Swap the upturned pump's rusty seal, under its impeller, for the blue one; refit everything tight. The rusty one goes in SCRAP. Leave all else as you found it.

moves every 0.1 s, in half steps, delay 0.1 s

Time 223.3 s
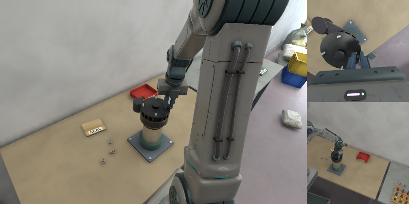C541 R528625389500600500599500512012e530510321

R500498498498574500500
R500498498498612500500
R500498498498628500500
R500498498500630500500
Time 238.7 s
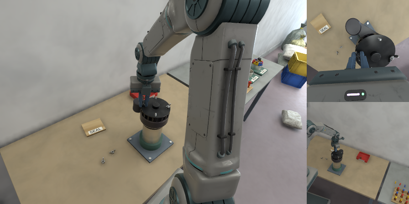C541 R502625389500600500600500495013e526511325

R500500502500628498500e487500495
R500500502500628498500
R500500500500602500500
R498500500500556502500
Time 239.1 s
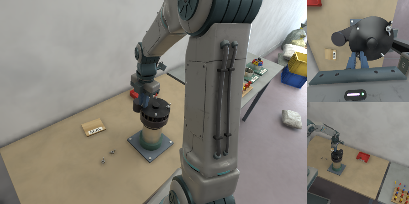C541 R502625390500600500564500423012e523511324

R498500500500520500500
hold
hold
R498500500500502502529
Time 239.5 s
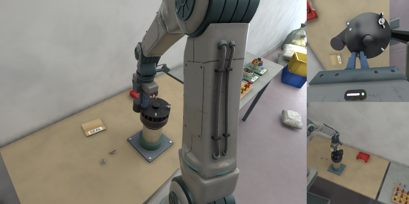C541 R502625390501600500558500418013e522511324

hold
hold
R502500500500502500500
R502500500500498500500
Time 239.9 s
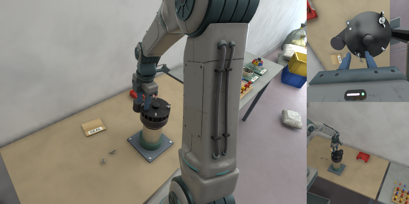C541 R502625390500600500557500418042e522511324

R500496500500482500500
R500490500500466500500
R500482500500456500500
R496476497500454500500
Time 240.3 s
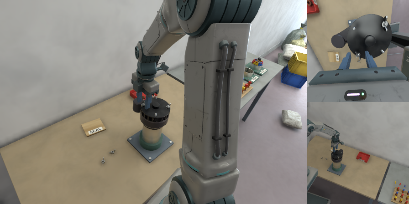C541 R502623390500600500572500430042e523511323

R476468487500454500500
R453466472502454500500
R429484457500454500500
R417508448500454500500
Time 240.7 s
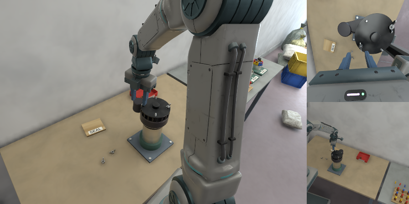C541 R494617385500600500590500457042e523509318

R416538450500454500500
R425558456500454500500
R440578463500454500500
R453590472500456500500
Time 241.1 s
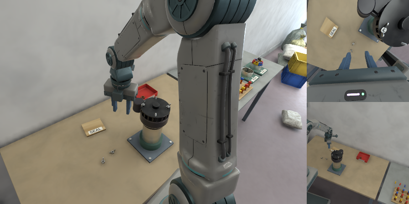C541 R477630375500600500600500492042e517512322

R464598478500456500500
R471602482500454502500
R480604486500454502500e465546571
R486606491500454500500e465552571
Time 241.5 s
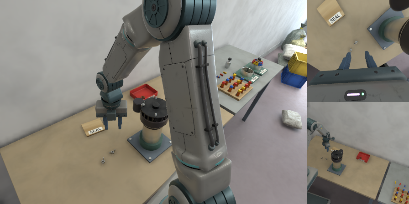C541 R472648372500600500598500520042e509519334

R489606494500456500500e460560567
R491606496500456500500
R496596497500454502500
R498584500500456502500
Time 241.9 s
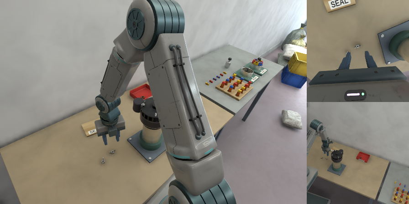C541 R470672371500600499584500554042e501532347

R502552500502472500500
R500520500
hold
hold
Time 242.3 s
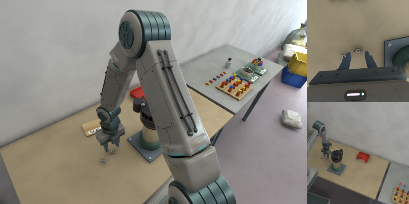C541 R470676371500600500580500561042e498537350

hold
hold
hold
R502498500
hold
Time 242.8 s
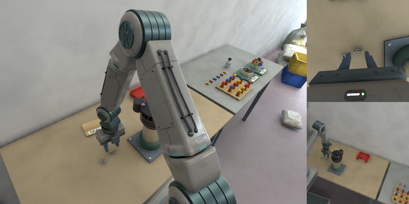C541 R470676371500600500580500560042e498537350

hold
hold
R500522500500496500500
R500542500500494500500
R500548500
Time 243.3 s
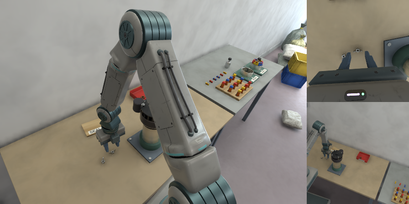C541 R470679371500600500579500562042e496539352

R500536500
R500522500
R500512500
hold
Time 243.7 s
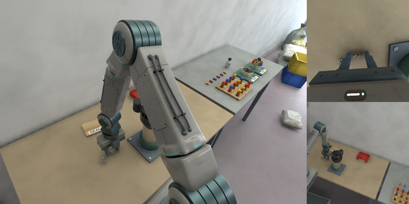C541 R470685371500600500578500562042e493544354

R500502500
R500500500500500500460
R500500500500500500460
R500500500500500500463
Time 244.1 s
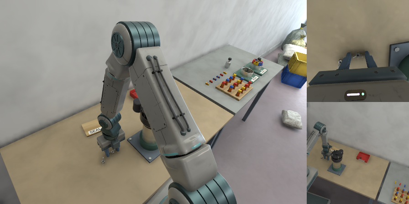C541 R470686371500600500578500562031e493544354

hold
R500498500
R500488500
R500472500
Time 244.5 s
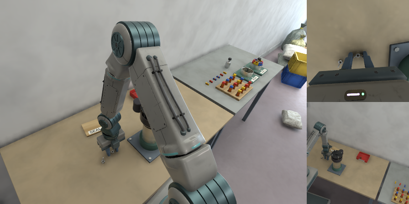C541 R470685371500600500578500562031e493543353

R500442500
R502414500
R504392501
R507384504498498500500
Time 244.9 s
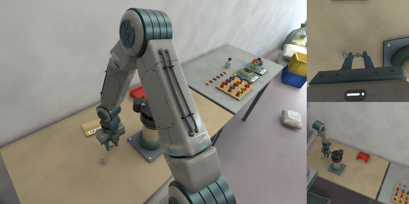C541 R470669371500600501578500562031e502532347

R511380508
R514380511
R520382514
R525384517
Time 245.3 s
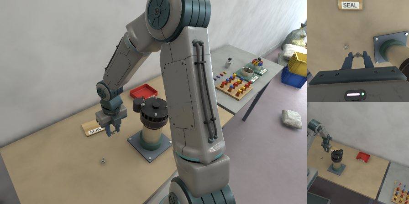C541 R473645373500600500578500563031e515519336

R534388523e557458442
R543394531
R557406540
R568418548
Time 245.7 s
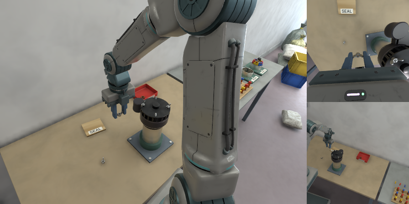C541 R482623379500600500578500563031e526511324

R580442557500500500500
R591464565
R596484568
R596494568
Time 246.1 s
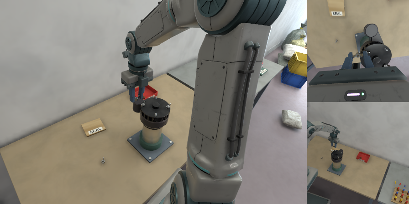C541 R502614393500600500578500563031e532510323

R591500565
R580502557
R550500535
R520500512
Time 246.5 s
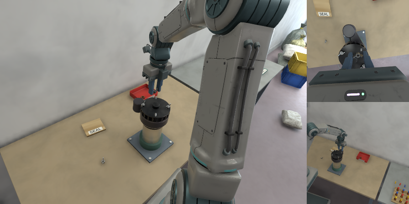C541 R516615402500600499578500563031e536513328

hold
R498500500
hold
hold
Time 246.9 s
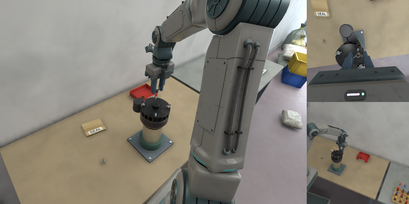C541 R516615402500600500578500563031e536513328

R498522500
R498542500
R500544500e510512522
R500530500e509508516
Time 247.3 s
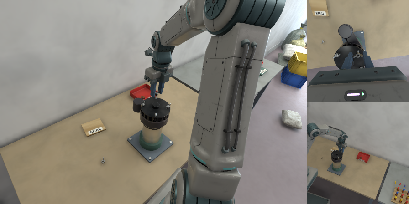C541 R515621402500600500578500563031e537514332

R502520500
R500518500500506502500
R500514500500538500500
R500504500500576500500
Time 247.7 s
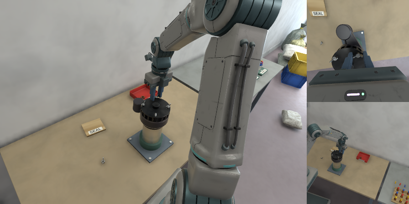C541 R515624402500600500583500556031e537515333

R500504500500598500500
R500504500500602500500
R500504500500602500500
R500504500498602500500
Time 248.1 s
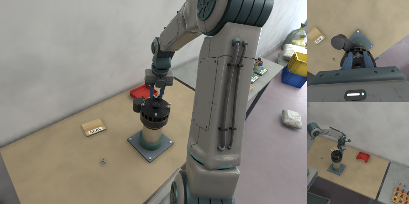C541 R516624402500600500600500491031e532514332

R500504500498602500500
R500504500498596500500
R500504500500564500500
R500504500500528500500
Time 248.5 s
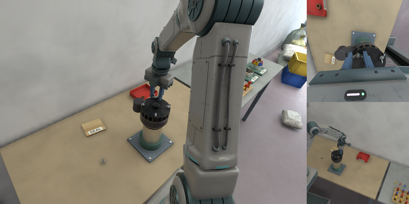C541 R516624402499600500576501435031e529514332

hold
hold
R500504500500500500511
hold
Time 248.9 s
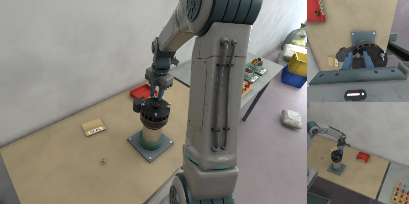C541 R516624402500600500574501433042e528514332

hold
hold
R498496498
R484488487
R466482477
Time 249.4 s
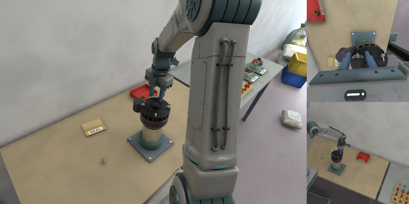C541 R515624402500600500574501433042e528514331

R452484494
R450494527e487514524
R467498551e492522541
R499502557e500524543
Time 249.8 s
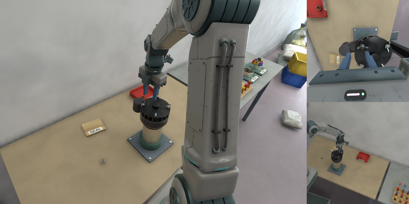C541 R506622403500600500575501433042e526515333

R533500548e510518533
R549500532500500500500
R550500504
R538502475
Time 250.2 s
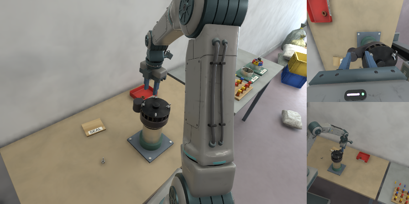C541 R512622412500600500574500433041e528518337

R510500451
R484500446
R459500459
R447500479
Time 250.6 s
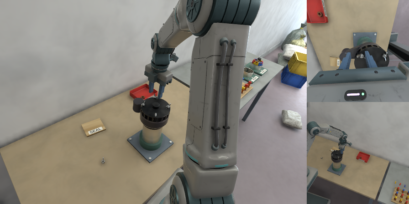C541 R513622403500600500574500433042e528514331

R456500514
R476500540
R506500552
R531500551
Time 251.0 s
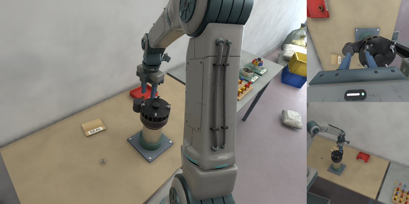C541 R506622406500600500574500433042e525517335

R549502528
R551502502
R533500470
R510498451
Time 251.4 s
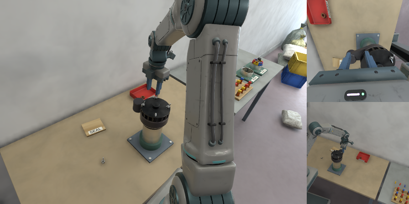C541 R514622410500600500574500433041e528517336

R480500447
R457500459
R448500485
R456500518
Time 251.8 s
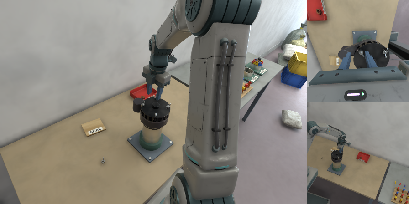C541 R510622402500600500574500433042e526514331

R481500543
R505500554e507522538
R536500546
R552502527
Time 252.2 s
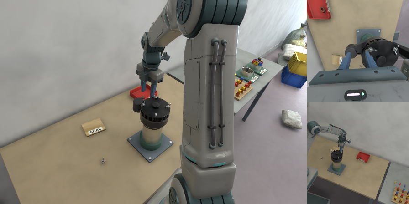C541 R507622409500600500574500433042e527518337

R548500495
R531502467
R504504450
R484506446500494500500
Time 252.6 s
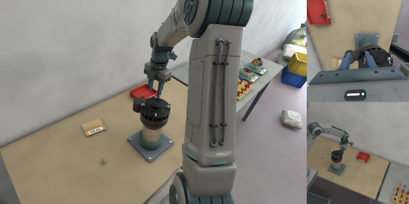C541 R515623408500600500574500433041e529516334

R489508463500458500500
R507510485500424500500
R518506502500432500500
R512504502498462500460
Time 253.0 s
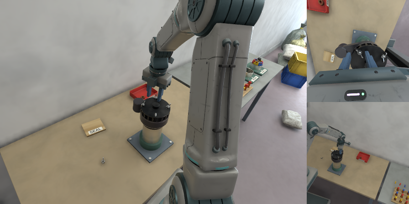C541 R515624402500600501592501462042e531515332

R502500500498486500460
R500500500500496500476
hold
R500500500500510500500
